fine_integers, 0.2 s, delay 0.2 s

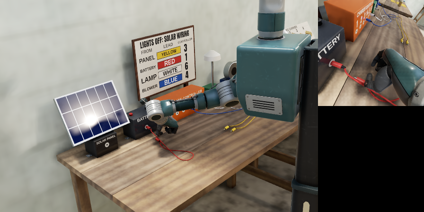R 593 -202 32, 33 -11 -94, -31 -95 0, 12, tips 18 28 106, 17 66 108, 6 43 74, -10 40 66, -22 39 60. Base. Camera -242 1016 770, 53 -76 -37, -83 -54 -8
59271,-20232,3207,30039,-4800,5371,1214,1754,2755,10644,1748,6599,10771,640,4338,7400,-999,3987,6620,-2174,3855,5955,0,0,0

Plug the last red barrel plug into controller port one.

60489,-19730,1392,29937,-4915,5330,1218,1778,2692,10670,1745,6580,10771,640,4356,7333,-1004,3979,6624,-2151,3858,5960,7,1,2
